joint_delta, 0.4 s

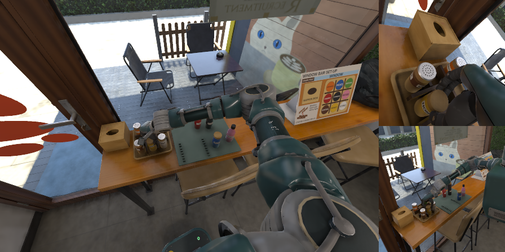R joints 77 38 -103 99 45 -43 52, 566 -28 1022, 1 1 -100, 86 50 1, 33, tips 16 21 124, 24 71 126, 6 68 125, -10 42 58, -22 41 53. Torso joints 889. Base. Head -25 50. Camera 124 -36 1606, 58 -27 -77, -42 -91 0

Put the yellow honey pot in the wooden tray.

R499500500500500500500503t500499500i500502500m500502500r500501500l500500499 B500500500
